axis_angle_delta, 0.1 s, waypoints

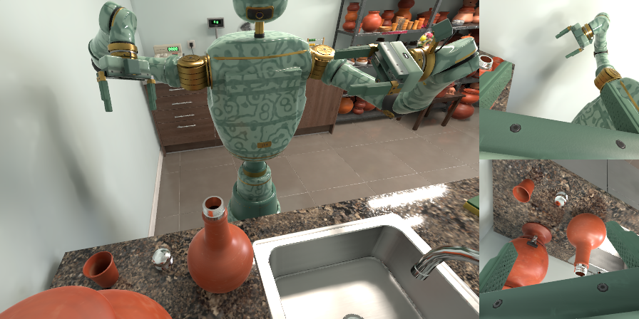R 256 -416 407, 43 -4 -90, -56 77 -30, 110. L 440 80 510, -23 -97 -7, -92 19 34, 110. Camera 884 -240 655, -79 14 -60, 20 98 -3

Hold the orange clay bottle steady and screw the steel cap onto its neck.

right position: 2.4 -0.5 -1.7
left position: 0.4 -1.8 -1.6; rotation: 0.18 0.70 -0.69 0.5
